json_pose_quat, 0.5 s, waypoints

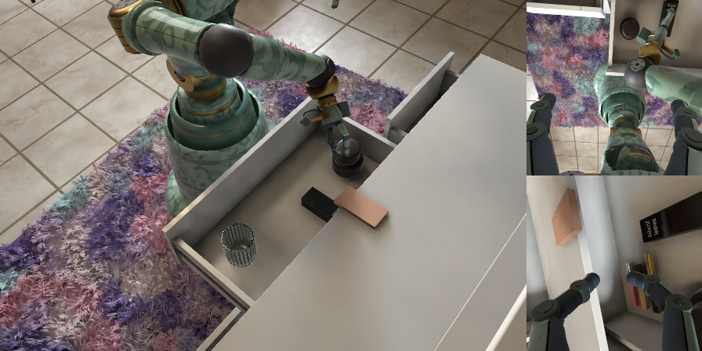R 477 -50 154, 67 -40 -62, -63 13 -77, 20, tips 0 -16 96, 0 14 96. L 389 73 426, 1 1 -100, 0 -100 -1, 83, tips 0 50 96, 0 -49 97. Camera 799 -565 916, -44 39 -81, 74 67 -8
{"right": {"position": [0.477, -0.050, 0.154], "rotation": [0.175, -0.527, 0.730, -0.398], "gripper": 0.020, "thumb": [0.000, -0.016, 0.096], "index": [0.000, 0.014, 0.096]}, "left": {"position": [0.389, 0.073, 0.426], "rotation": [0.004, -1.000, -0.001, -0.003], "gripper": 0.083, "thumb": [0.000, 0.050, 0.096], "index": [0.000, -0.049, 0.097]}}

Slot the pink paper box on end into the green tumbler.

{"right": {"position": [0.512, -0.101, 0.153], "rotation": [0.265, -0.343, 0.661, -0.613], "gripper": 0.024, "thumb": [0.000, -0.017, 0.096], "index": [0.000, 0.017, 0.097]}, "left": {"position": [0.389, 0.073, 0.425], "rotation": [0.005, -1.000, -0.001, -0.002]}}
